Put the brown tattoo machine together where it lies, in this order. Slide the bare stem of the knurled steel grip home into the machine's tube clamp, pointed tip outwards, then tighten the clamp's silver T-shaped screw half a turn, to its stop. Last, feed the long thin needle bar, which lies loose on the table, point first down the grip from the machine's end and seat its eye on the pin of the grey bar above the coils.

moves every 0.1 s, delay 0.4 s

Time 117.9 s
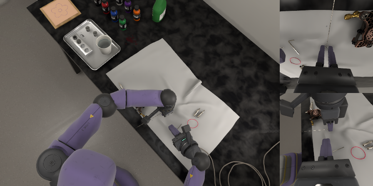C571 R533743301454547575585500553000e533733214 L527755318500600500449500586010e472699309

hold
hold
hold
hold
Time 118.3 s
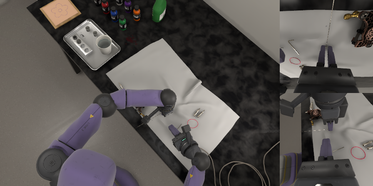C571 R533743301454547575585500553000e533733214 L527755319499600500449500586005e472699309

L498499498500500500505
hold
hold
hold
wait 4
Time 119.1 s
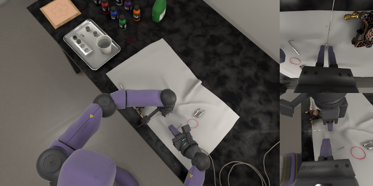C571 R533743301454547575585500553000e533733214 L527755319499600500449500586010e471699309

L499499499500500500503
hold
L498499498500500500497
hold
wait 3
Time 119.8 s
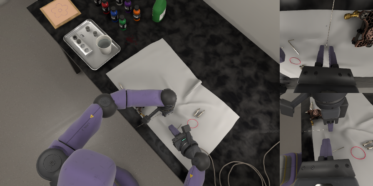C571 R533743301454547575585500553000e533733214 L527755318499600500449500586008e472699308

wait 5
L499500499501500499503
hold
L499500499
hold
hold
hold
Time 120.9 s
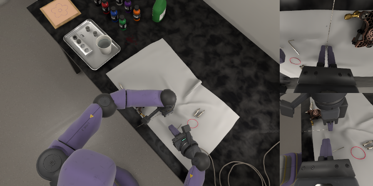C571 R533743301454547575585500553000e533733214 L527755319500600501449499586009e471699309

hold
L498500499
L498501499
L498501498
L498501498
hold
L498500499
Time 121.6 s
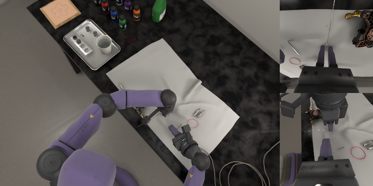C571 R533743301454547575585500553000e533733214 L527755319500600501449499586009e472700309

hold
hold
hold
hold
L499500499500500500497
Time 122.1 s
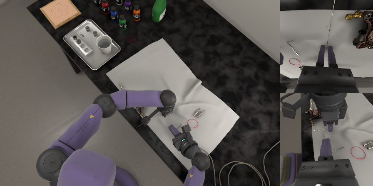C571 R533743301454547575585500553000e533733214 L527756319500600501449500586009e472700308

hold
hold
L498500499500500500505
hold
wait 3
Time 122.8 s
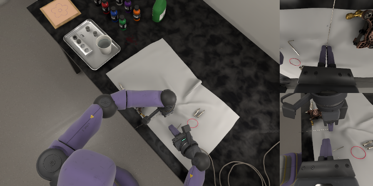C571 R533743301454547575585500553000e533733215 L527756319500600500449500586003e472700308

hold
hold
hold
hold
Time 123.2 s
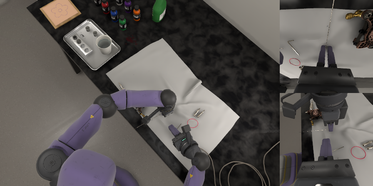C571 R533743301454547575585500553000e533733215 L527756319500600500449500586007e472700308

L498500498500500500495
hold
hold
L498499499
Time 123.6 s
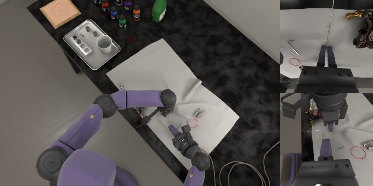C571 R533743301454547575585500553000e533733215 L527756319500600500449500586007e472700308

hold
hold
hold
hold
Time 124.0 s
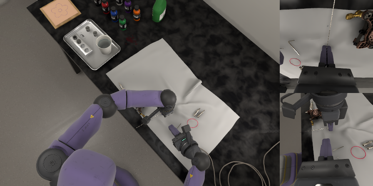C571 R533743301454547575585500553000e533733214 L527756319500600500449500586001e472700308

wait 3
L498497498
L498496498
L498495499
L498493499
L498491499
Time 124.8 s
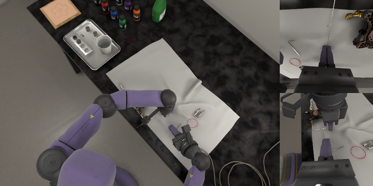C571 R533743301454547575585500553000e533733214 L527755318500600500449500586001e472700308

L498491498
L498490498
L499490499
L499492499
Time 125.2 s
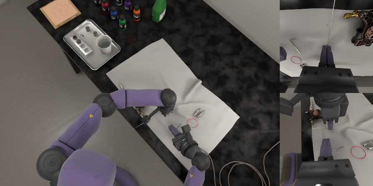C571 R533743301454547575585500553000e533733214 L527752319500600500449500586001e471699309

L498495498
L498497498
hold
hold
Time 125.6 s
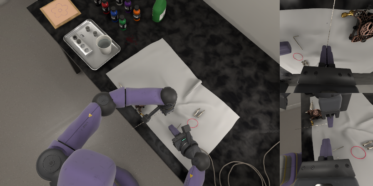C571 R533743301454547575585500553000e533733214 L527749319500600500449500586001e471697309

hold
L498497498
L497494496
L495490493500501500500e498493501
L493488492500502500500
L493490491500505500500
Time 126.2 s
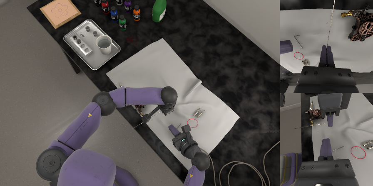C571 R533743301454547575585500553000e533733214 L527748318500600500449500586001e471696309

L494494491500509500500
L494497491500512501500
L494498491500513501500
L493500490500515500500
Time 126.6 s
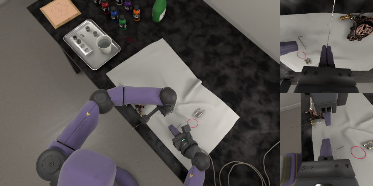C571 R533743301453547575585500553000e533734214 L525744316500600500451500587001e468693311

L493501490500517500500
L493501490500518501500
L493501489500518501500
L493501489500518501500
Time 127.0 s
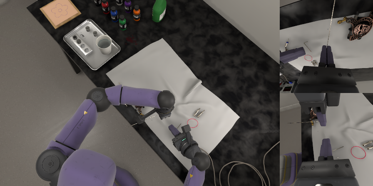C571 R533743301453547575585500553000e533734214 L523743312500600501471499596001e466693312

L493500489501518501500
L492500489501518501500
L492501490500518501500e500498500
L493501490500518501500
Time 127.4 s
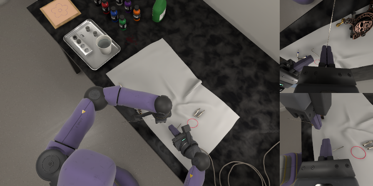C571 R533743301453547575585500553000e533734215 L521744308499600501496499600001e464694313

L494501489500518501500
L493501489500518501500
L493501490500518501500
L493501490500518501500
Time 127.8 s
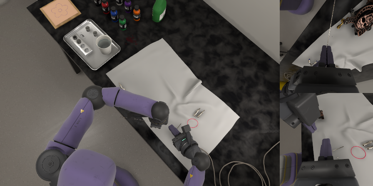C571 R533743301454547575585500553000e533733214 L517745303498600503527498596001e463693314

L493501489500518501500
L493500489500518500500
L493500490500518500500
L493501490500518501500
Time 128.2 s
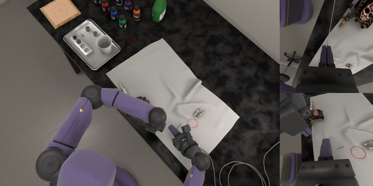C571 R533743301453547575585500553000e533733215 L515745299498600503550498586001e462693314

L494501490500517501500
L494501491500516501500
L494501491500515501500
L495502492500513501500
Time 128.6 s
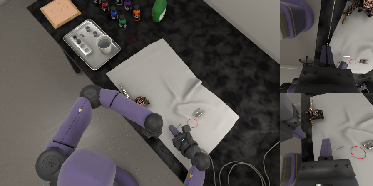C571 R533743301454547575585500553000e533733215 L512746295498600504572498569001e461694315

L496504494500511500500e502499499
L496507496500509500500
L496509498500507500500
L497511500500504500500
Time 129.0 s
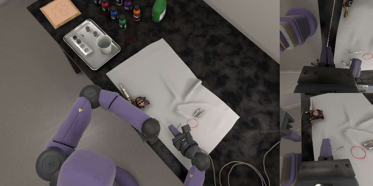C571 R533743301454547575585500553000e533733215 L510747291498600505588500547001e461694315

L498512502
L499509501
L499505500
L499502500
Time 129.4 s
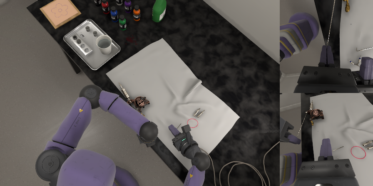C571 R533743301454547575585500553000e533733215 L509750290499600505593500538001e461695315

hold
hold
hold
hold
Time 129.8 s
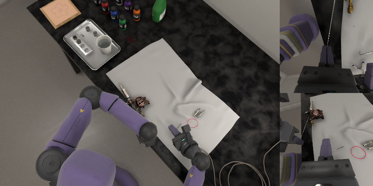C571 R533743301454547575585500553000e533733215 L508754291498600505593500537001e461697315

hold
L500500500
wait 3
L499499500
L498499502
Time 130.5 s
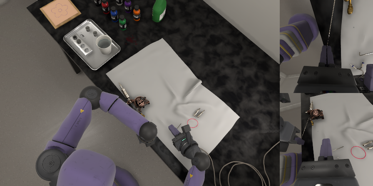C571 R533743301454547575585500553000e533733215 L509754291498600505593500537001e461697315

L498499503
L498500503
L498500503
L498499504
L498499504
L498500503500499500500
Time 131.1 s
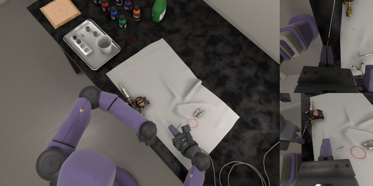C571 R533743301454547575585500553000e533733215 L508754292498600505593500537001e460697315

L498500503
L498499503
hold
L499499500
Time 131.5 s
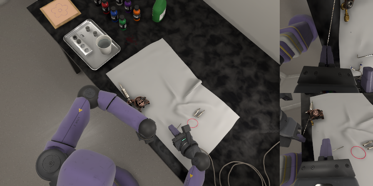C571 R533743301454547575585500553000e533733215 L508754294498600505593500538001e458697316

hold
hold
hold
L499500501501499500500
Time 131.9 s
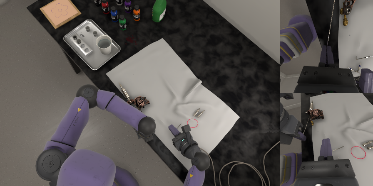C571 R533743301454547575585500553000e533733215 L507754296498600505592500538001e458697316

L498500503
L498500504
L498500504500499500500
L497501505
L497501506501499500500
L498500505502499501500
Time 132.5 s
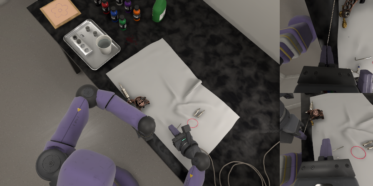C571 R533743301454547575585500553000e533733215 L507755297498600506592499539001e457697316

L498500504501499501500
L498500503501499500500
L498500503
L498500502
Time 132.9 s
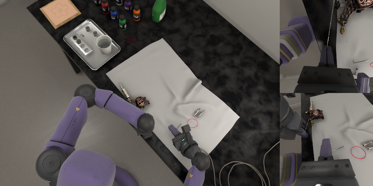C571 R533743301454547575585500553000e533733215 L506755300497600507591500541001e456697317

hold
hold
hold
hold
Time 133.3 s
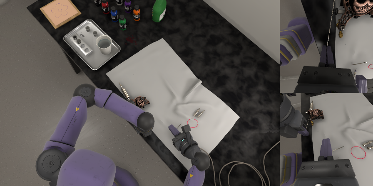C571 R533743301454547575585500553000e533733215 L506756301497600508591499541001e455697317

L499499500500500500510
hold
L500499499
hold
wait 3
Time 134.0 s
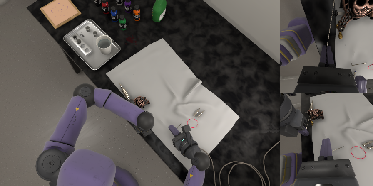C571 R533743301454547575585500553000e533733215 L506756302497600507591499541010e455697317

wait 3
L500499499
L501498500
L501498500
L501498500
L502499500
hold
